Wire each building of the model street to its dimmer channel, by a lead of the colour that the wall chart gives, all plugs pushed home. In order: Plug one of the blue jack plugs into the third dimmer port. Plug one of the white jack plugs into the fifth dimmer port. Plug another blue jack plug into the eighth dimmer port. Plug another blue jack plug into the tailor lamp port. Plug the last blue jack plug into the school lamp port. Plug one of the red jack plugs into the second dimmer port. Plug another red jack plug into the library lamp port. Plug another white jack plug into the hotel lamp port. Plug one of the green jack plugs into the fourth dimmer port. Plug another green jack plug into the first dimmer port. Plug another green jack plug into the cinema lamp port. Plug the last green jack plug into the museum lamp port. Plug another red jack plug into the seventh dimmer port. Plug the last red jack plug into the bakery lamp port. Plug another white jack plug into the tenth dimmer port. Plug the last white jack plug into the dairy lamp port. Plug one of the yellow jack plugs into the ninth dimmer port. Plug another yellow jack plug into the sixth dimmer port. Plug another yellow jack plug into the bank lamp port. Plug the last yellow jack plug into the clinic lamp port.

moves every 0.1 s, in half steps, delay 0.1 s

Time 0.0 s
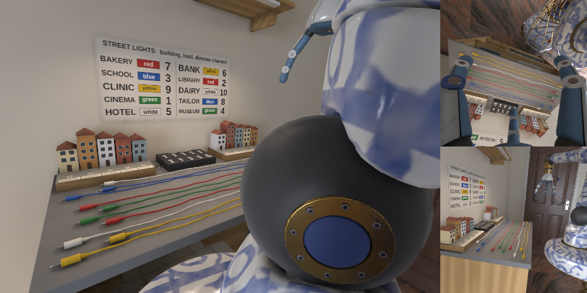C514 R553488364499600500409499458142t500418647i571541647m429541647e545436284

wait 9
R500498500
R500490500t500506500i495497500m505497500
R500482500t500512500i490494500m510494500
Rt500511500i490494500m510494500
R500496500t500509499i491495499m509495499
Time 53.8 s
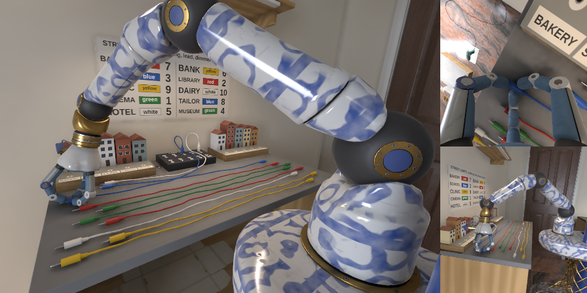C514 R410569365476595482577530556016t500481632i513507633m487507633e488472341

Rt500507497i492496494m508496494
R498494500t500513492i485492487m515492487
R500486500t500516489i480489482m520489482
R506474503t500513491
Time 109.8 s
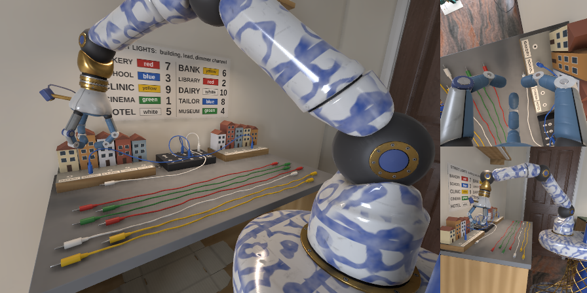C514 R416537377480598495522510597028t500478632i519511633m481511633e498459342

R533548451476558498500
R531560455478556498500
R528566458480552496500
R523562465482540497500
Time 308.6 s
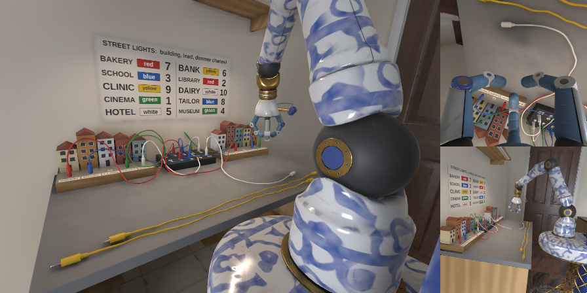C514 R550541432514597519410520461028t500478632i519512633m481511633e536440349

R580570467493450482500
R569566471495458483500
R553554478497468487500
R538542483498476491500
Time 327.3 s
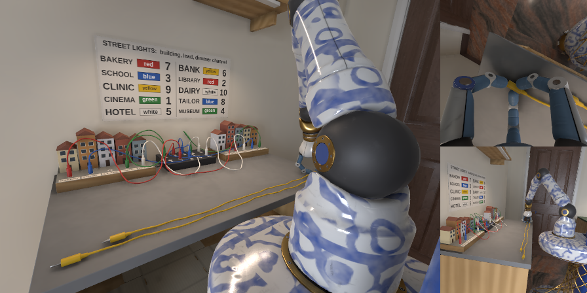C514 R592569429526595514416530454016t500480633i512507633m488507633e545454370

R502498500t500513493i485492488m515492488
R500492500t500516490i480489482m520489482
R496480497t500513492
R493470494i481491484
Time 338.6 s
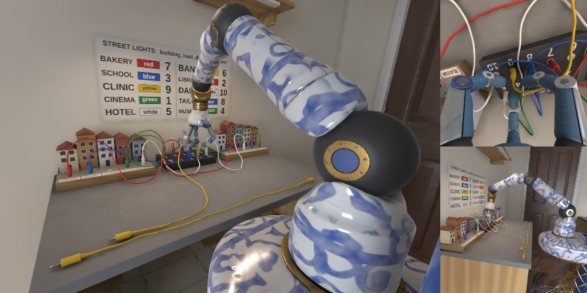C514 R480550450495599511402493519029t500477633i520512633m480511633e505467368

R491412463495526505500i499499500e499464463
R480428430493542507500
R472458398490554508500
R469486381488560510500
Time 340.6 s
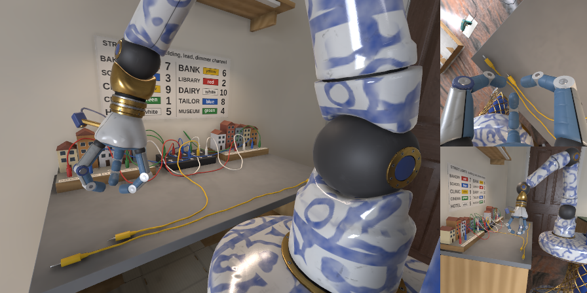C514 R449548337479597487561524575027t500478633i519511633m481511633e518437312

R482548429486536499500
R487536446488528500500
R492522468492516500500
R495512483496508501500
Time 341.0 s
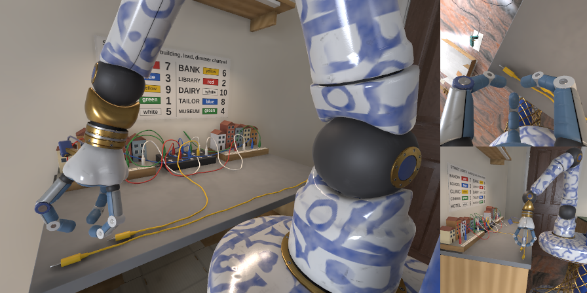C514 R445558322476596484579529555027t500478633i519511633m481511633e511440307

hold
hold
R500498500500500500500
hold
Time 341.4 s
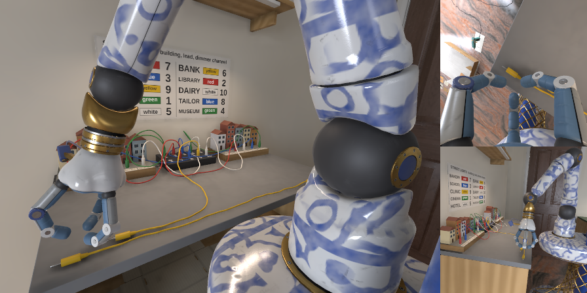C514 R445559322476596484579529553027t500478633i519511633m481511633e511440307

hold
R495510497
R489522494
R485532493e467518489
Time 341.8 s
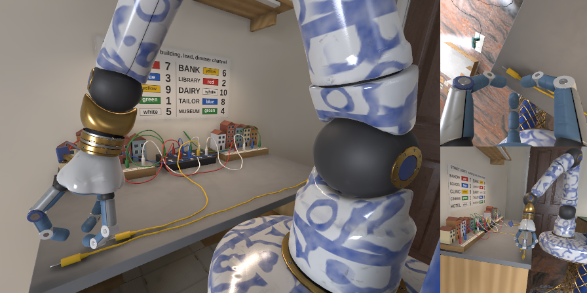C514 R444560321476596484579529553027t500478633i519511633m481511633e510440306

R485536493
R489532494
R495526495
R498518498
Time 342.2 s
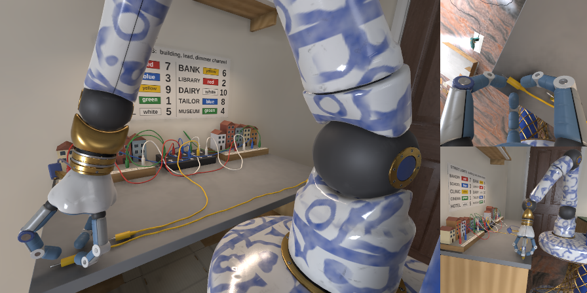C514 R442568319476596484580529553027t500478633i519511633m481511633e502445305

R500512500
R500506500
hold
Ri501501500m499500500
hold
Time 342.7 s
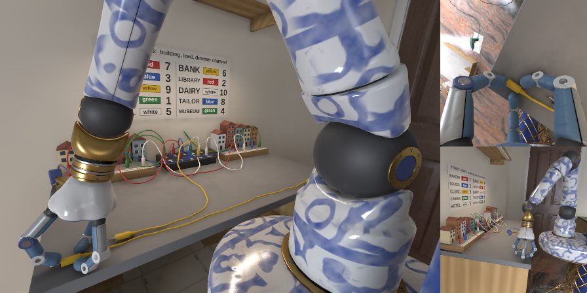C514 R442569319476596484580529553027t500478633i519510632m481511632e501446305

hold
Rt500505500i496498501m503498501
R500502500
R500502500500502502500t500505500m504498501
Rt500499500i496498500m504498500
R500504500500500500500i495498500m504498500
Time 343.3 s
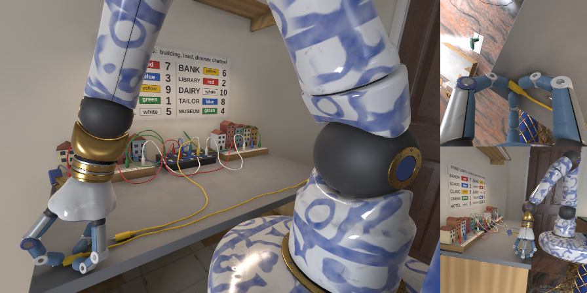C514 R441569319475596484580529553019t500482632i515508633m484509632e501445305

Ri495498500m504498500
R500502500i496498500m504498500
R500500500t500503499i497498498m504499498
R500496500t500509495i489494491m511494491
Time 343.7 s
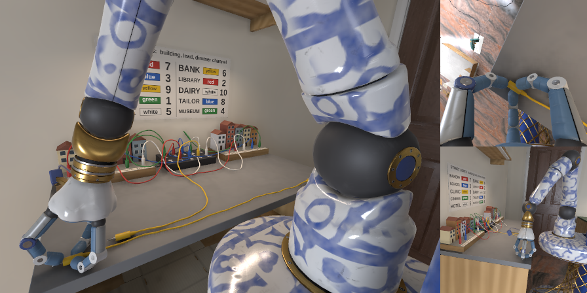C514 R441569319475596484580529553015t500481632i512506633m487506633e501445305

R500488500t500515491i482490483m518491484
R504476503t500514491i480490482m519490483
R509468506
R516466509t500511492i481492483
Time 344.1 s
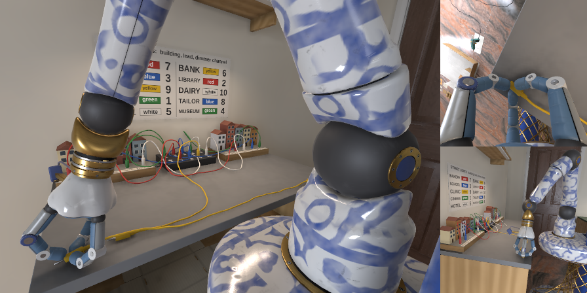C514 R442566320475596484580530553010t500485631i511504631m489505631e505443305

R518468512
R516478511
R511486508
R505492503
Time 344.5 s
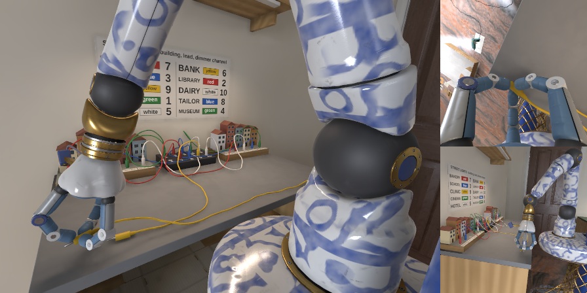C514 R445560322475595484580530553010t500485631i511504631m488505631e510441306

hold
hold
Ri480493483m519491484
Rt500504505
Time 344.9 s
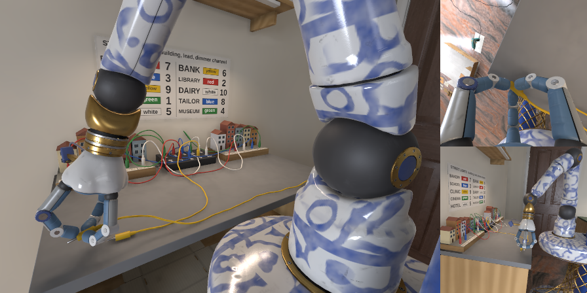C514 R446560322475596484580529553010t500485631i511504631m488505631e511440306

Rt500506507i484494488m514494490
hold
Rm515495489
Rt500505501
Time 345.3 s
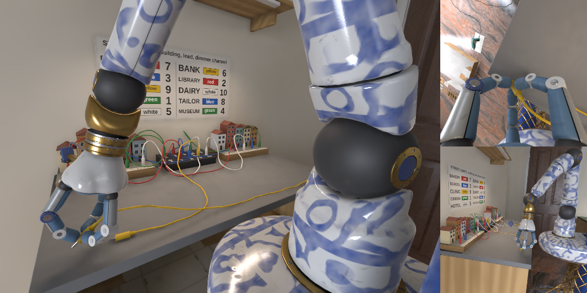C514 R446560322475596484580529553008t500488638i511504632m488504632e511440306

Rt500505499
Rm516496489
hold
hold
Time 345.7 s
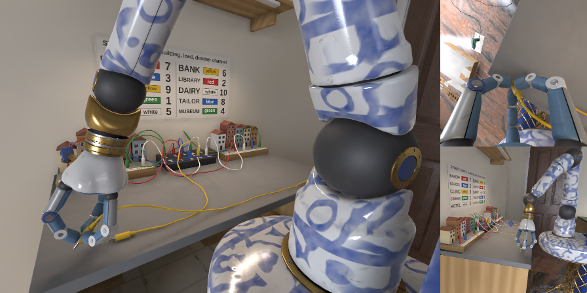C514 R446560322475596484580529553008t500489639i511504632m488504632e511440306

hold
hold
R502492513504494501500
R503482527506488501500
R506464550511478504500
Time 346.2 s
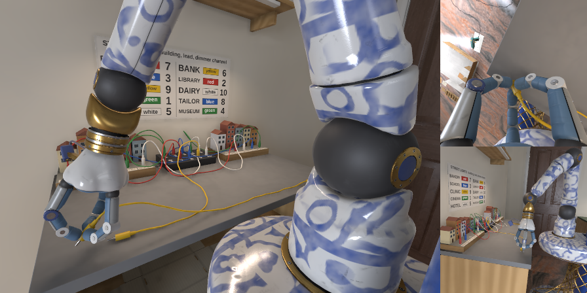C514 R446558325475596485577529557008t500489639i511504632m488504632e512440307

R507448573517466506500
R508438591521458506500
R509436604523454507500
R510440612525450505500
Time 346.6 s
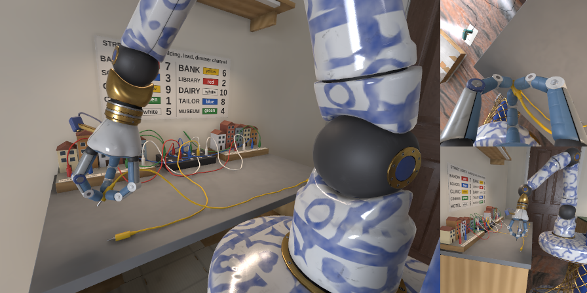C514 R447547340474596490559524577008t500489639i511504632m488504632e517437311

R511450615528448504500
R510462620528446502500
R511474625528444502500
R511486627528444502500e465514532
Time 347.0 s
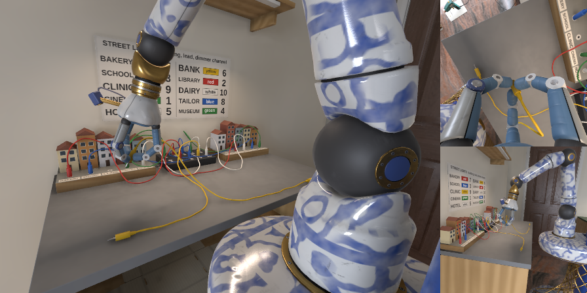C514 R450537369473596499519506598008t500489639i511504632m488504632e518437319

R511494625531444500500
R511498627531444498500
R511500627529446498500
R511500627531446498500
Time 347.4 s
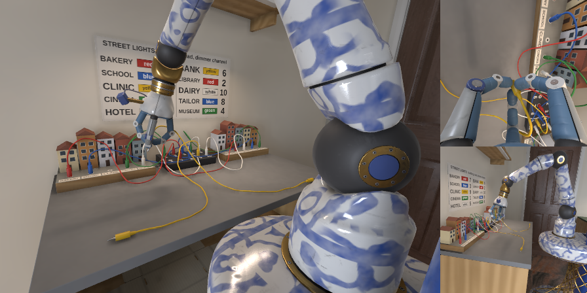C514 R452536396472596508478486596008t500489639i511504632m488504632e510442329

R511500625531446496500
R513502627532444494500
R510510622530446494500
R509534598528454493500
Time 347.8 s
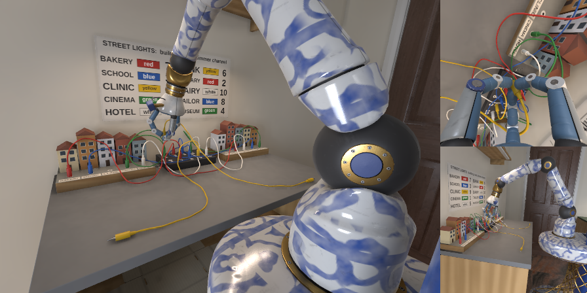C514 R454537421471594516445470578008t500489639i511504632m488504632e506447340

R504560568524464495500
R501568537517476497500
R500560512509486498500e488520520
R500540500504494499500e491512506
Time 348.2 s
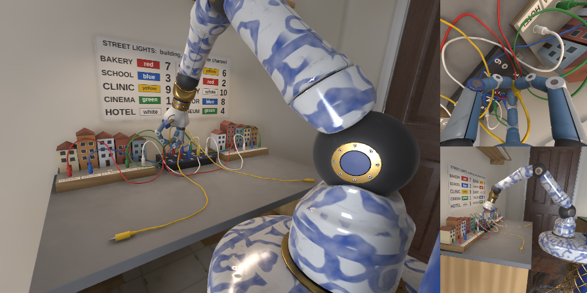C514 R455550434470593522427463557008t500489639i511504632m488505632e503455353

R498520498e496504501
R500508498
hold
hold
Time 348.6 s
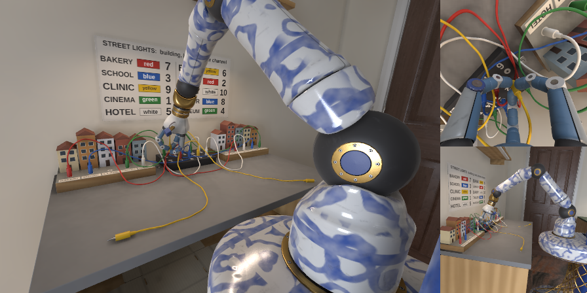C514 R455553433470593522426463556008t500489639i511504632m488505632e503456354

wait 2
R501504496
R501508494500498502500
R500512490
R502516490
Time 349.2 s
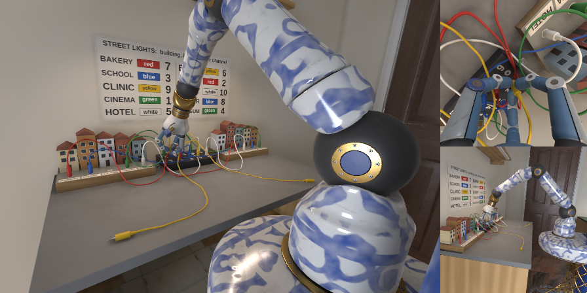C514 R455553433469593522426462556008t500489639i511504632m488505632e503456354

R499514496
R499512504
R498510508
R498508508
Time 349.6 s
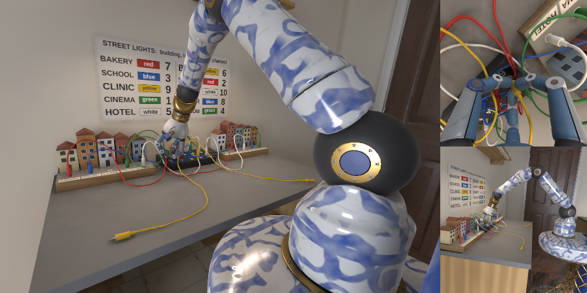C514 R455556432469593522426462556008t500489639i511504632m488505632e503456354

R499508506
R502510502
R500512500
R500514500
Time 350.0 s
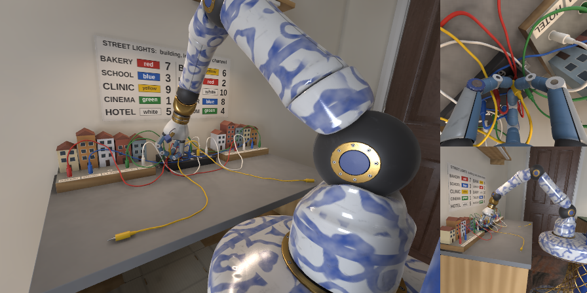C514 R455558433469593522426462556008t500489639i511504632m488505632e502458356

R500514500500500500500
R500514498
hold
hold
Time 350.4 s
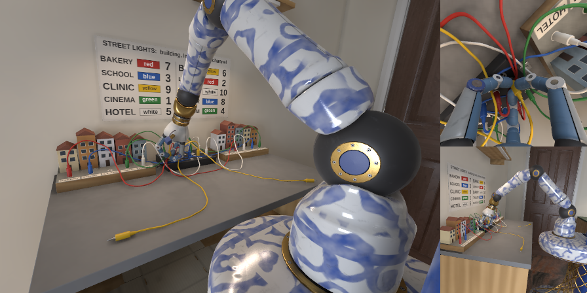C514 R455559433469592522426462556008t500489639i511504632m488505632e502458356

hold
hold
R498504500t500498493i500502501m502501501
R500500500t500491492i505506501m496505501
